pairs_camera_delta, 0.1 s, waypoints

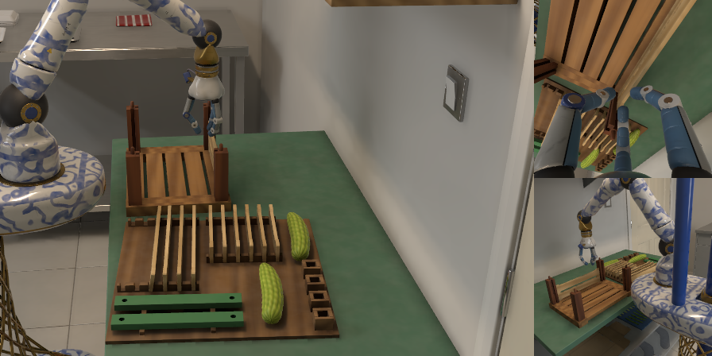R -158 -129 2039, -4 90 44, 99 -3 14, 26, tips 0 -21 146, 18 10 147, -18 11 146. Base. Camera 956, 2 -90 -43

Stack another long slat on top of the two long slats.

position x=-19 y=+41 z=-59 rotation rx=-0.6 ry=-1.1 rz=+0.2 grip=-1 thumb thumb_x=+0 thumb_y=-1 thumb_z=+0 index index_x=+0 index_y=+0 index_z=-1 middle middle_x=+1 middle_y=+0 middle_z=-1 | base forward=+0 left=+0 turn_left=+0.0
